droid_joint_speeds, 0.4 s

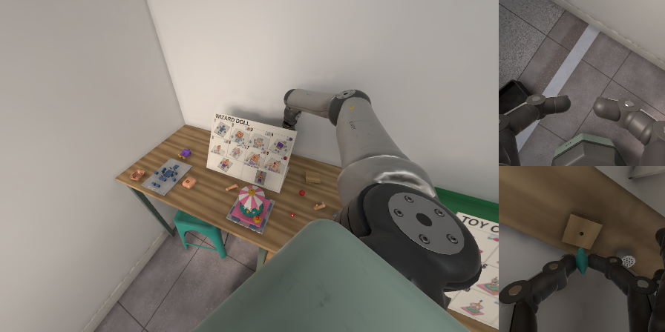R joints 94 58 -122 49 -59 16 24, 580 -652 74, 15 -8 -99, 46 89 0, 8, tips 0 -14 144, 23 78 145, 0 12 146, -23 84 143. L joints 103 123 -120 127 -62 -39 -129, 275 597 73, 26 36 -89, 82 -58 0, 20, tips 0 20 129, 23 -103 129, 0 -18 130, -23 -103 129. Torso joints 749. Base. Head -38 46. Camera 116 -50 676, 55 -43 -72, -62 -79 0

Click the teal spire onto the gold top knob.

[0.34, 0.40, 0.08, 0.49, -0.14, -0.32, -0.04, 1.00, 0.000, 0.000, 0.000, 0.000, 0.000, 0.000, 0.000, 0.000, 0.000, 0.000, 0.000, 0.000, 0.00, 0.00, 0.00, 0.00, 0.00, 0.00, 0.00, 0.84, 0.000, 0.000, 0.000, 0.000, 0.000, 0.000, 0.000, 0.000, 0.000, 0.000, 0.000, 0.000, 0.000, 0.000, 0.000, 0.000, 0.00, 0.00]
